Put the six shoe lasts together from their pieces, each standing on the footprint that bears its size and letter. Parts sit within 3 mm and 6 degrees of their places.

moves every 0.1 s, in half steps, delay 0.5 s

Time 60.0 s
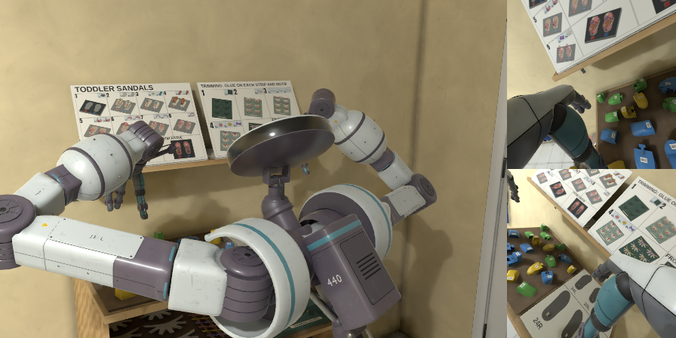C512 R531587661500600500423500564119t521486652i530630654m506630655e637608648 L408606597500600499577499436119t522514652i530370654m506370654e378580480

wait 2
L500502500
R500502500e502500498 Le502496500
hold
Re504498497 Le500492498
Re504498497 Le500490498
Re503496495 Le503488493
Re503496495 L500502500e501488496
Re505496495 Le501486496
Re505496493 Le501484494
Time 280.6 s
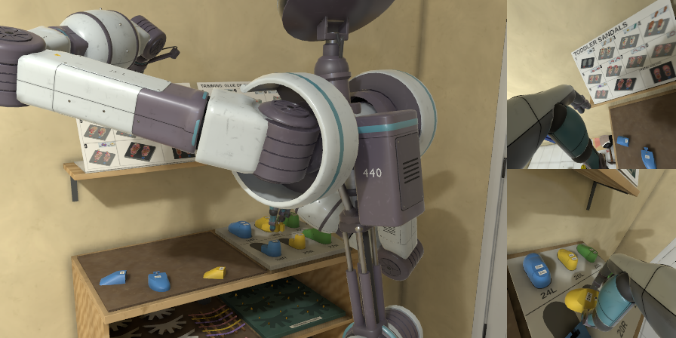C512 R524642672484598510555500583025t522526653i522587655m509556579e607638588 L413539587500600499577499436119t522514652i530370654m506370654e396500462

R515532511499522496500e429516459
R505540503500510498500e465512468
R500530500500502498500e488506482
R500516500
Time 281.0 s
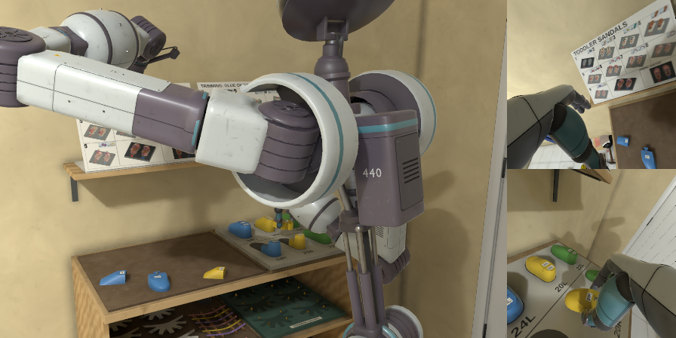C512 R532642678488598514577500564025t522526653i522587655m509556579e595641585 L414540587500600499577499436119t522514652i530370654m506370654e396500462

hold
R498506498
R498504498
hold
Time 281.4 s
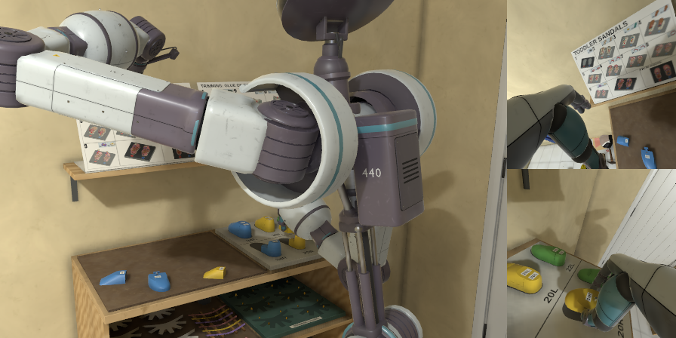C512 R536648680492598515587500549025t522526653i522587655m509556579e580645577 L413540587500600499577499436119t522514652i530370654m506370654e396500462

hold
hold
hold
hold
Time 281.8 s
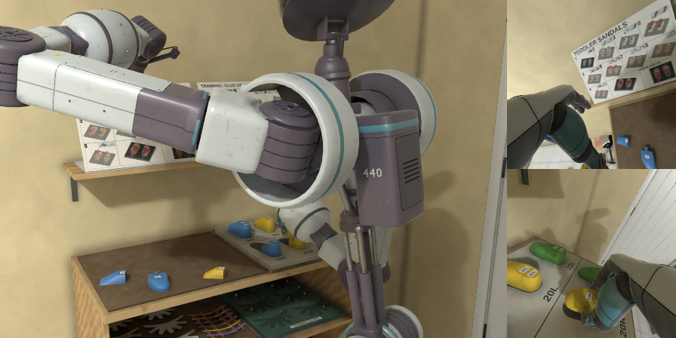C512 R536650680492599515587499549025t522526653i522587655m509556579e580646576 L414539587500600499577499436119t522514652i530370654m506370654e396500462

hold
R502504498502500500500
R503506495504500499500
R501506496
R500504500
R500506500
R500508500
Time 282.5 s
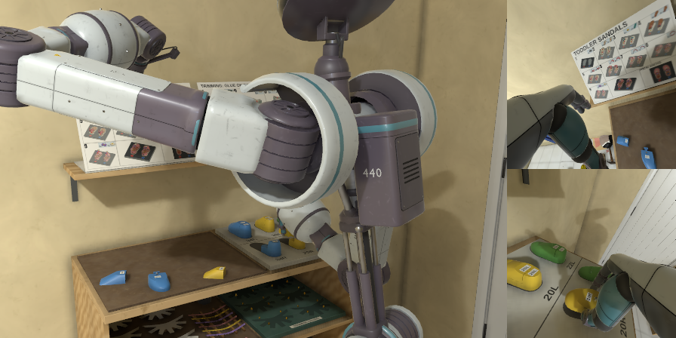C512 R536650680492599515587499549025t522526653i522587655m509556579e580646575 L413539587500600499577499436119t522514652i530370654m506370654e396500462

R500506500
R500504500
R500508500
R500510500
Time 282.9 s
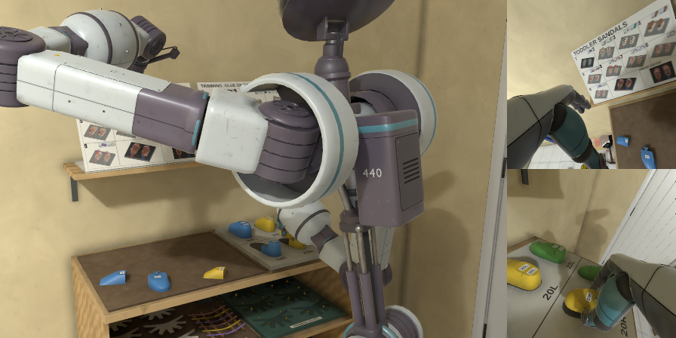C512 R536651680493598517587498549025t522526653i522587655m509556579e581646574 L413539587500600499577499436119t522514652i530370654m506370654e396500462

R500510500
R500510500
R500512500
R500510500500498500500
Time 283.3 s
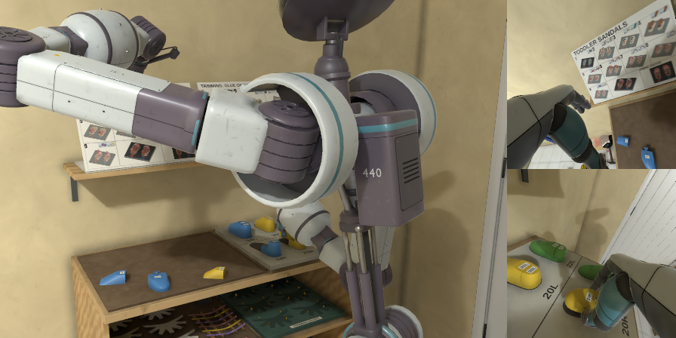C512 R536653680493598517587498549025t522526653i522587655m509556579e581646573 L413539587500600499577499436119t522514652i530370654m506370654e396500462

R500510498
R500510498
R500512500
R500510500
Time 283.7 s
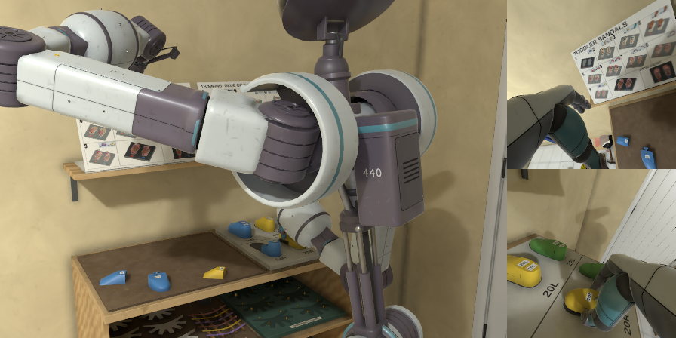C512 R536655680493598517587498549025t522526653i522587655m509556579e581647572 L413539587500600499577499436119t522514652i530370654m506370654e396500462

hold
R500500500
hold
hold
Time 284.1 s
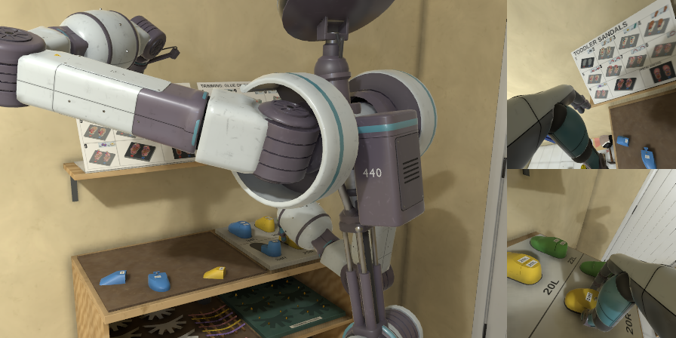C512 R536657679493598517587498550025t522526653i522587655m509556579e582647571 L413539587500600499577499436119t522514652i530370654m506370654e396500462

hold
hold
hold
R500502500t501516497i502483496
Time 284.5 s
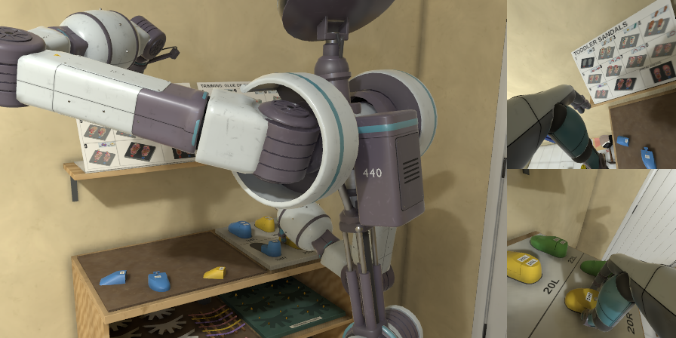C512 R536658679493598517587498550025t522526653i522587655m509556579e582647571 L413539587500600499577499436119t522514652i530370654m506370654e396500462

Rt500504499i500496499
Rt500499500i500501500
hold
R500500500t500499500
R500494500i500501500
R500478500t500497500i499503500
R500458498t500493500i499509500m500499505
R492442491500496500500t500490500i499511500m500498509
R482438479502492500500t500489500i500511500m500499510
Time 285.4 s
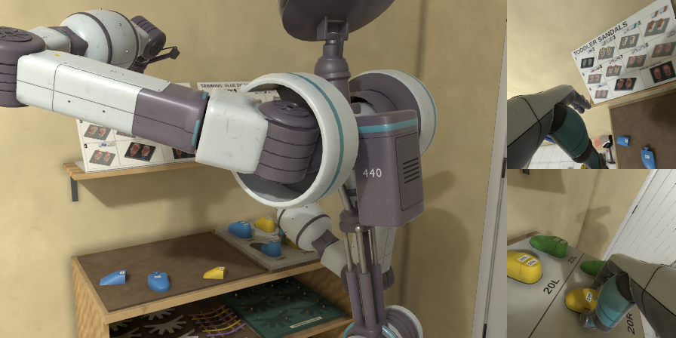C512 R536658680493598517587498550028t521524653i522589655m509556579e582647571 L413539587500600499577499436119t522514652i530370654m506370654e396500462

R459450457504482501500t500492500i500508500m500500508e505502493
R438468433507474505500t500496500e512508469
R424486413507468507500m499500503e516514448
R416496405508464509500e518514439
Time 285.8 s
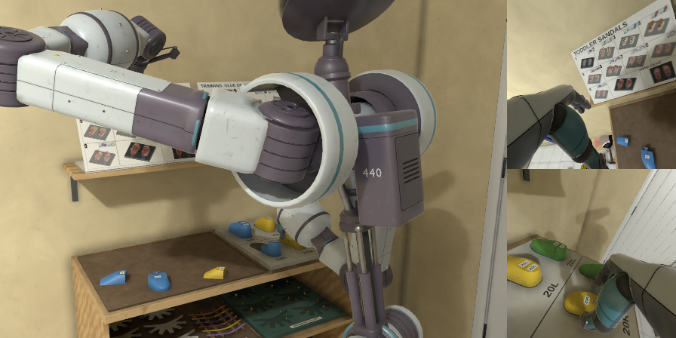C512 R536652679492598517586498550035t521519653i521595655m509555582e581647572 L413539587500600499577499436119t522514652i530370654m506370654e396500462

R411502401508462509500e520514437
R411504401508460511500e521510441
R411504401506460511500e522508445
R411502403506462511500e527504460
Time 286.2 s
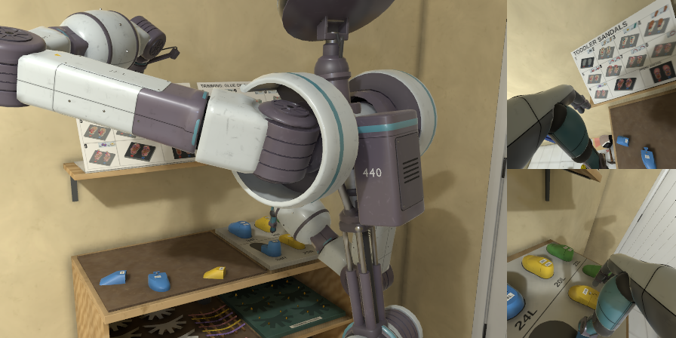C512 R526643669488597519579497562049t521510653i521605655m509554591e581647571 L413540587500600499577499436119t522514652i530370654m506370654e396500462

R409500404505462513500e551494510
R411504403503460514500e554492526
R414506407503460514500e541492522
R417506411502462512500e522496510
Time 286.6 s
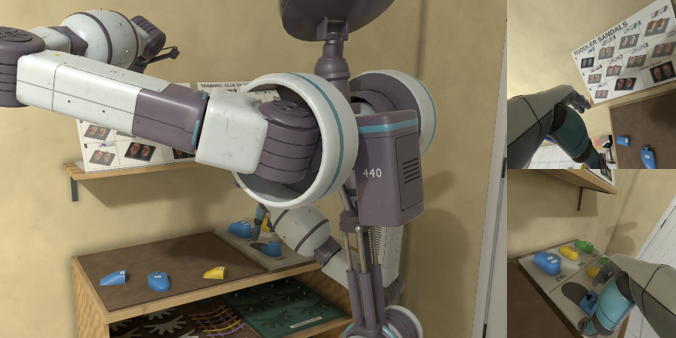C512 R508643649477595521559497580049t521510653i521605655m508554592e585649559 L413540587500600499577499436119t522514652i530370654m506370654e396500462

R430510424500468510500e515498501
R447514441500476510500e511500494
R469522465499486506500e515500491
R487528484499492504500
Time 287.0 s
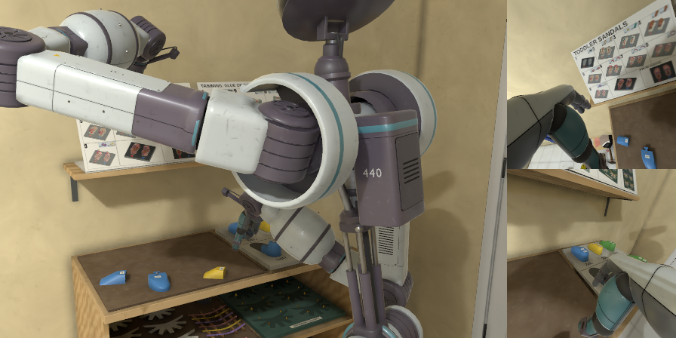C512 R492643631467593518539496592049t521510653i521605655m508554592e593649558 L413539587500600499577499436119t522514652i530370654m506370654e396500462

R495520497
hold
hold
hold
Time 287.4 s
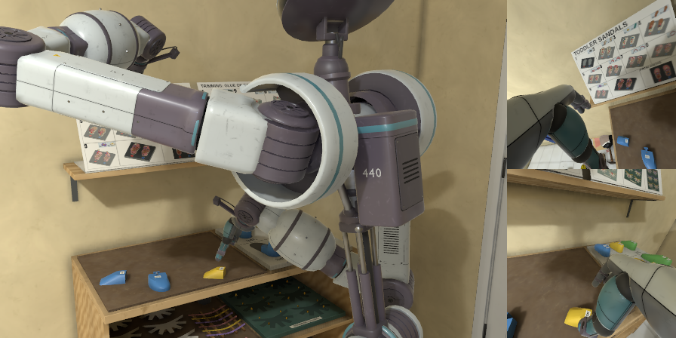C512 R476645614457590511517496598049t521510653i521605655m508554592e596649558 L413539587500600499577499436119t522514652i530370654m506370654e396500462

R500518500t500503501
R500536500498502500500t500507501i500496500
R502554500t500510500i500493500e516498489
R500560502500502498500t500510500i500490500e518498490
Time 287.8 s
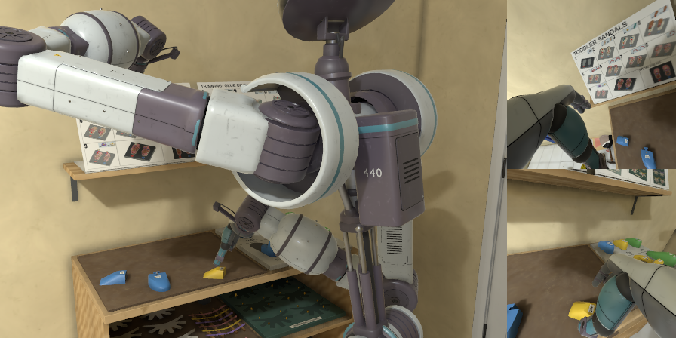C512 R475648613456589509515497599049t521510653i521605655m508554592e598648557 L414539587500600499577499436119t522514652i530370654m506370654e396500462

R500552502t500510500i501489500e515498493
R500536500t500509500i501489500e511500492
R502520498t500509500i501489500e507500495
Rt500510500i501489500
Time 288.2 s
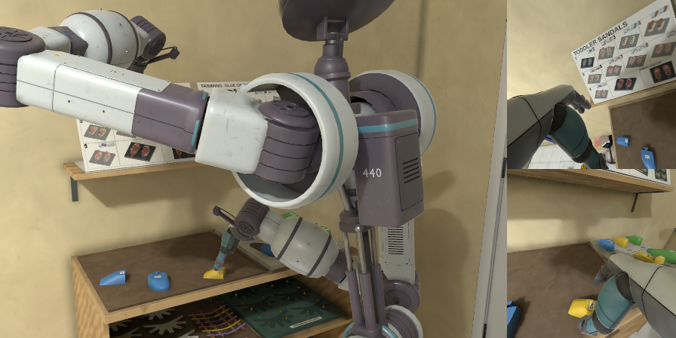C512 R475653613456589509516498599043t521514654i521603655m508554592e599648556 L413540587500600499577499436119t522514652i530370654m506370654e396500462

R498508502500500500500t499511500i501494500
Rt498501499i500498499
R499508504t499507498i501493498m500501499
Rt500513496i502486496m501500497
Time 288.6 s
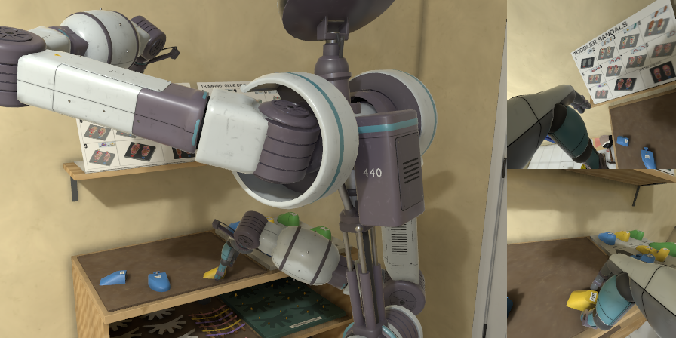C512 R475662613456590509516498599026t522526654i522590655m508554592e602648554 L413539587500600499577499436119t522514652i530370654m506370654e396500462

R498502502t500520495i503482496m501500496
R498484502i502484496m500500496
R498460502m500500496
R503432505502502500500t501515497i502486497m500500496e480500514
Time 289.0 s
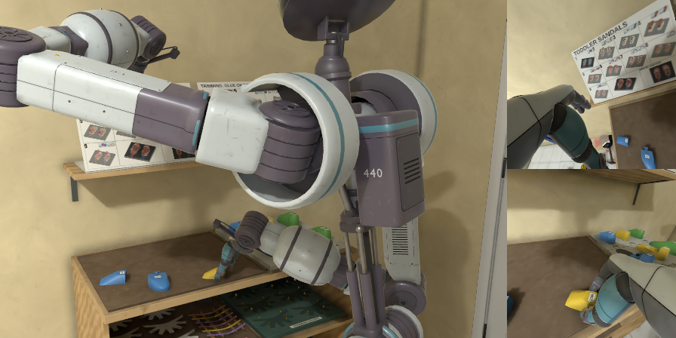C512 R475662613456589508516499599020t523528654i523584655m508554592e602648554 L414539587500600499577499436119t522514652i530370654m506370654e396500462

R515422511502506500500t501510498i501491498m500500496e478500521
R535432532500514500500t501509498i501492498m500500496e489500516
R559456551500520500500t501511498i501490498m500500496e502498510
R580474572500528500500t502513498i502488497m500500496e517496505
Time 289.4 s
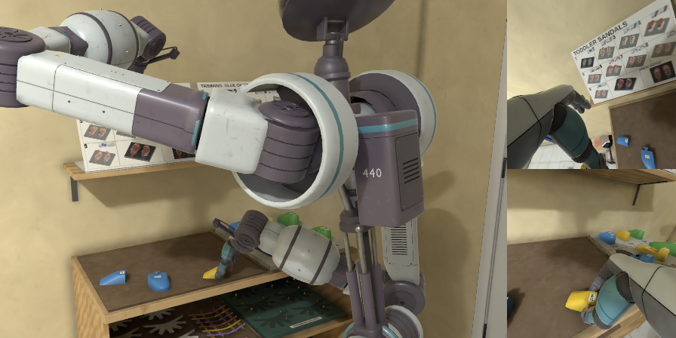C512 R475660613456590508516499599018t522530653i523583655m509554588e602648554 L413540587500600499577499436119t522514652i530370654m506370654e396500462

R592490584500534500500t502515497i502486496m500501497e525496503
R597496589500536500500t502516497i502484496e525496501
R597500589502536498500t502518496i502483496m500501499e521496504
R597500589502538498500e517496505
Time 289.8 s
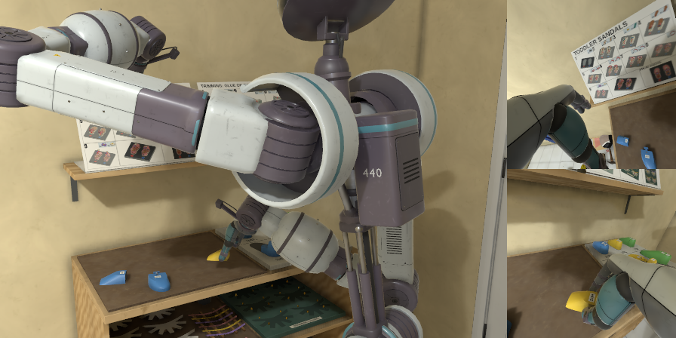C512 R480646618457589512523498597019t522529653i523583655m509554583e598648557 L413540587500600499577499436119t522514652i530370654m506370654e396500462

R597500589502538498500e512496508
R597498589502538500500e509496513
R597500589502538500500e505496515
R597500589502536498500e500496520
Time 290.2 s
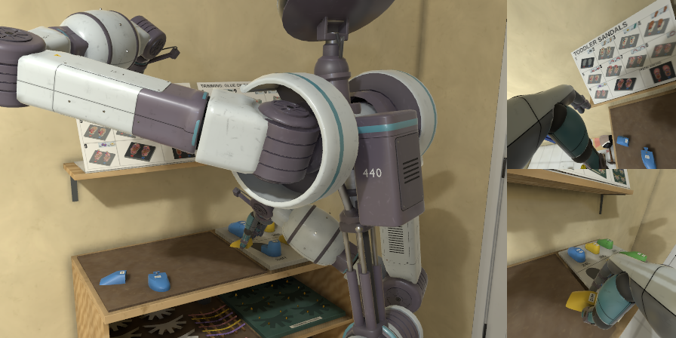C512 R496644633459589520541499591019t522530653i523583655m509555579e603648558 L413539587500600499577499436119t522514652i530370654m506370654e396500462

R591500586502534498500e496496523
R578508572500530498500e496498521
R560512555500524500500e497498515
R537520533502516500500
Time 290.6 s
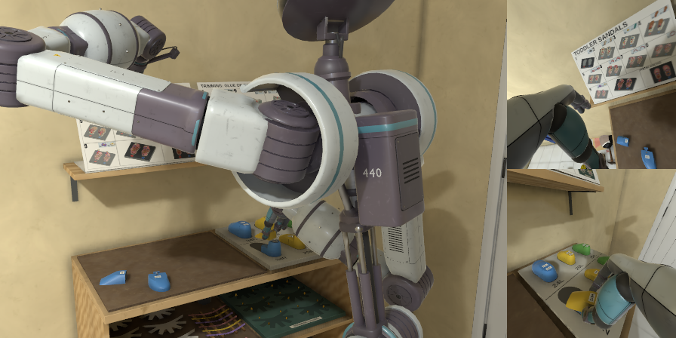C512 R519644654466589531566499575019t522530653i523583655m509556579e606647559 L413540587500600499577499436119t522514652i530370654m506370654e396500462

R517526515
R505522503
R500512500t503512498i502488497
R498506500t502508498i501493498
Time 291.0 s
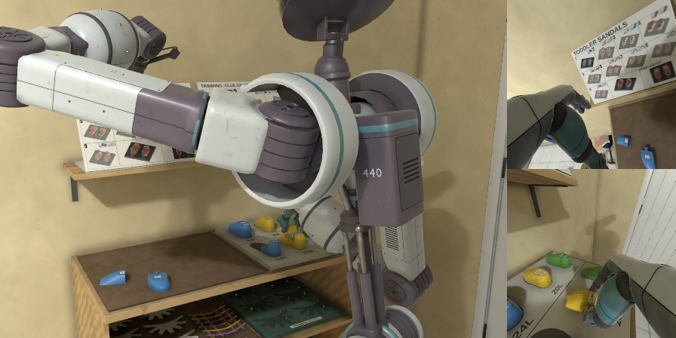C512 R537645670474589537581499559019t522530653i523583655m509556579e606646563 L413539587500600499577499436119t522514652i530370654m506370654e396500462

hold
R500502500
Rt501508499
hold
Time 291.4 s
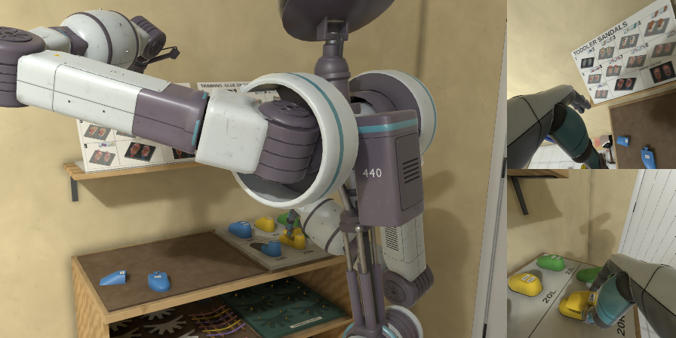C512 R540649673476589539583498555019t522530653i523583655m509556579e607646562 L413539587500600499577499436119t522514652i530370654m506370654e396500462

hold
hold
R502502498
R503504493504502499500
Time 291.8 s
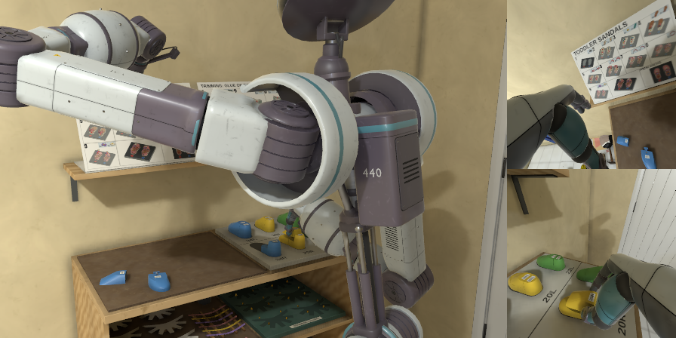C512 R540650674476589539583498555019t523530653i523584655m509556579e606646562 L413539587500600499577499436119t522514652i530370654m506370654e396500462

R506504491506502501500
R506504491506500501500
R505504495504500501500
R502508498
R500508500
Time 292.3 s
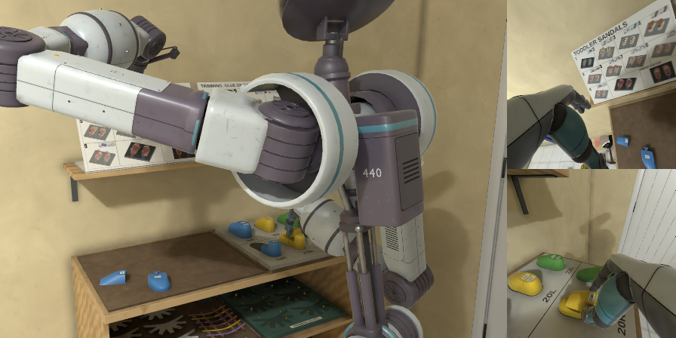C512 R540650673476589539583498555020t524529653i523583655m509556579e607646562 L413539587500600499577499436119t522514652i530370654m506370654e396500462

R498506500
R500506500
R500506500
R500506500
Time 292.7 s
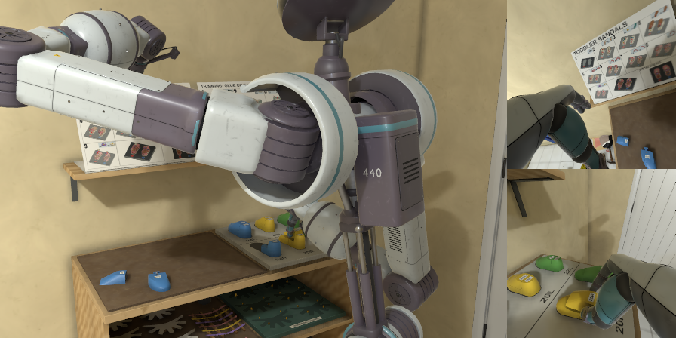C512 R541650672476587542584496554020t524529653i523583655m509556579e609646559 L413539587500600499577499436119t522514652i530370654m506370654e396500462

R500506500
R500508500e506498501
R500508500
Rt500508498i501492498
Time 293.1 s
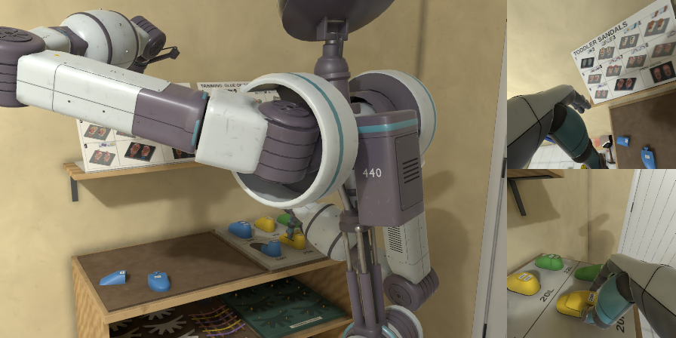C512 R541652672476587543584496554020t524529653i523583655m509556579e609646558 L413539587500600499577499436119t522514652i530370654m506370654e396500462

Rt499510498i501490498
Rt500512497i502488497
R500500500t500514497i502486497
Rt500515497i502485496
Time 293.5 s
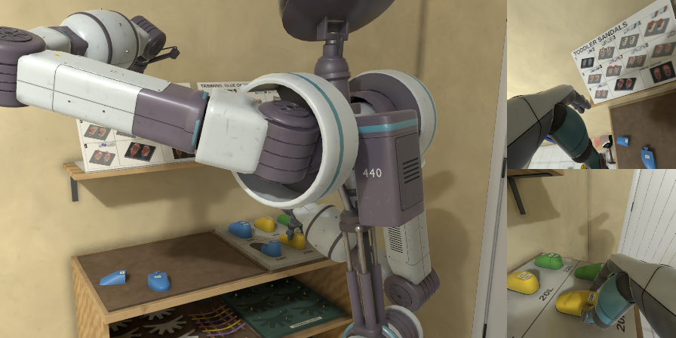C512 R541653672476587543584496554020t524529653i523583655m509556579e609646557 L413539587500600499577499436119t522514652i530370654m506370654e396500462

hold
hold
L500500500
hold
Rt500513497i502486497
